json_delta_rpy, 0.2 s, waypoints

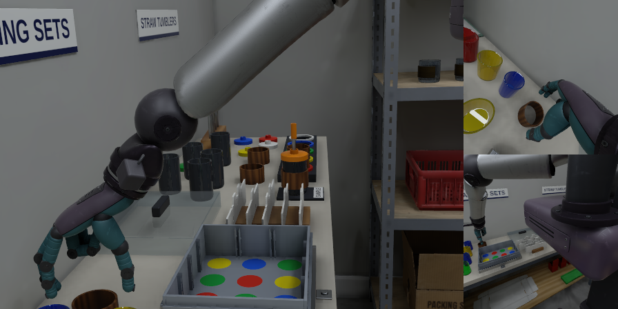R 665 359 61, 0 0 -100, 99 16 0, 82, tips 15 -2 124, 24 95 125, 6 96 125, -10 40 66, -22 39 60. Base. Camera 365 945 385, 17 -95 -25, -99 -16 -5

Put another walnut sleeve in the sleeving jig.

{"arm": {"position": {"x": -0.7, "y": -1.7, "z": -1.5}, "grip": 0.84, "thumb": {"thumb_x": 0.0, "thumb_y": 2.5, "thumb_z": 0.0}, "index": {"index_x": 0.0, "index_y": -2.4, "index_z": 0.0}, "middle": {"middle_x": 0.0, "middle_y": -2.4, "middle_z": 0.0}, "ring": {"ring_x": -0.1, "ring_y": -0.2, "ring_z": -0.5}, "little": {"little_x": 0.2, "little_y": 0.0, "little_z": 0.0}}, "base": {"forward": -0.2, "left": -0.7, "turn_left": 0.0}}
